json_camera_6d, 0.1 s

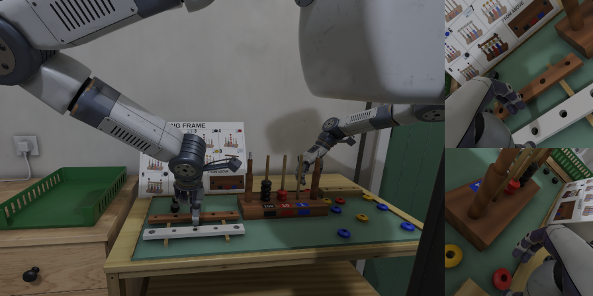R 335 125 927, -2 97 24, -95 6 -30, 45, tips 15 16 124, 24 77 125, 6 77 125, -10 40 66, -21 40 59. L -72 179 643, -2 97 25, 12 25 -96, 46, tips 15 -16 124, 24 -77 125, 7 -77 125, -10 -40 66, -22 -39 60. Base. Camera 411, 2 -97 -25
{"right": {"position": [0.335, 0.125, 0.927], "rotation": [0.303, 0.237, -0.923, -0.953, 0.056, -0.298], "gripper": 0.045, "thumb": [0.015, 0.016, 0.124], "index": [0.024, 0.077, 0.125], "middle": [0.006, 0.077, 0.125], "ring": [-0.010, 0.040, 0.066], "little": [-0.021, 0.040, 0.059]}, "left": {"position": [-0.072, 0.179, 0.643], "rotation": [0.992, -0.012, 0.125, 0.124, 0.249, -0.961], "gripper": 0.046, "thumb": [0.015, -0.016, 0.124], "index": [0.024, -0.077, 0.125], "middle": [0.007, -0.077, 0.125], "ring": [-0.010, -0.040, 0.066], "little": [-0.022, -0.039, 0.060]}, "base": [0.000, 0.000, 0.000]}

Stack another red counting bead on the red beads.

{"right": {"position": [0.335, 0.135, 0.930], "rotation": [0.302, 0.239, -0.923, -0.953, 0.059, -0.296], "gripper": 0.045, "thumb": [0.015, 0.016, 0.124], "index": [0.024, 0.077, 0.125], "middle": [0.006, 0.077, 0.125], "ring": [-0.010, 0.040, 0.066], "little": [-0.021, 0.040, 0.059]}, "left": {"position": [-0.072, 0.179, 0.643], "rotation": [0.992, -0.012, 0.125, 0.124, 0.249, -0.961], "gripper": 0.046, "thumb": [0.015, -0.016, 0.124], "index": [0.023, -0.078, 0.125], "middle": [0.007, -0.077, 0.125], "ring": [-0.010, -0.040, 0.066], "little": [-0.021, -0.039, 0.060]}, "base": [0.000, 0.000, 0.000]}
